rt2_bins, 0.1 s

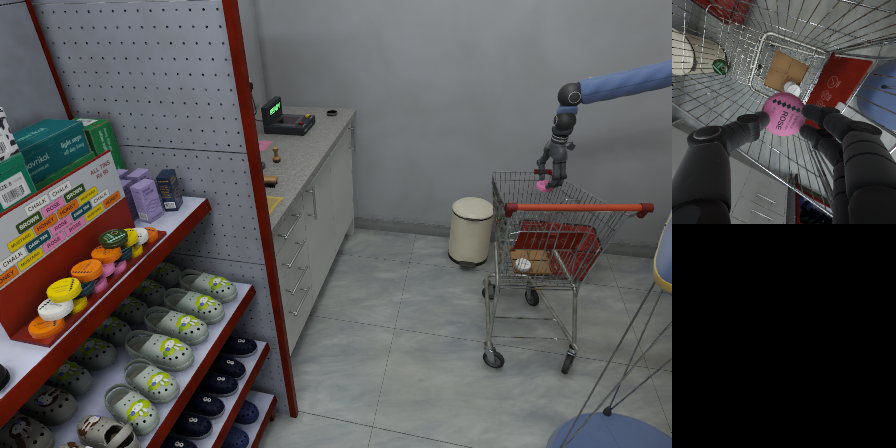R 601 -595 900, 8 -4 -100, -78 62 -9, 41, tips 0 -30 177, 15 33 179, -15 33 179. Base. Camera 203 1270 1803, 54 -65 -53, -79 -61 -5

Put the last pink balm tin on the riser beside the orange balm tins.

0 132 137 148 131 129 112 212 128 128 128 128 128 128 128 128 128 128 128 128
